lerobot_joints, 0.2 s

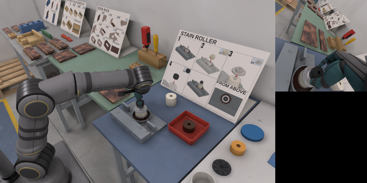R joints 38 14 23 90 32 68 -82, 489 -35 96, -1 0 -100, 56 83 -1, 25, tips 13 13 105, 13 66 106, 5 36 62. Torso joints 357. Base. Camera 119 -555 630, 46 65 -60, 77 -63 -9
{"j1.pos": 37.9, "j2.pos": 14.3, "j3.pos": 22.6, "j4.pos": 90.2, "j5.pos": 31.7, "j6.pos": 67.9, "j7.pos": -82.1, "grip.pos": 31, "thumb_x.pos": 13.1, "thumb_y.pos": 13.2, "thumb_z.pos": 104.7, "index_x.pos": 13.1, "index_y.pos": 65.6, "index_z.pos": 105.8, "middle_x.pos": 5.3, "middle_y.pos": 36.3, "middle_z.pos": 61.9, "t1.pos": 356.6, "forward.pos": 0.0, "left.pos": 0.0, "turn_left.pos": 0.0}

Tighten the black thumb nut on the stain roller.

{"j1.pos": 36.7, "j2.pos": 30.8, "j3.pos": 29.1, "j4.pos": 69.4, "j5.pos": 21.7, "j6.pos": 91.1, "j7.pos": -102.5, "grip.pos": 30, "thumb_x.pos": 12.9, "thumb_y.pos": 13.6, "thumb_z.pos": 104.6, "index_x.pos": 13.1, "index_y.pos": 65.4, "index_z.pos": 105.8, "middle_x.pos": 5.4, "middle_y.pos": 36.3, "middle_z.pos": 62.1, "t1.pos": 356.0, "forward.pos": -0.1, "left.pos": 0.0, "turn_left.pos": 0.0}
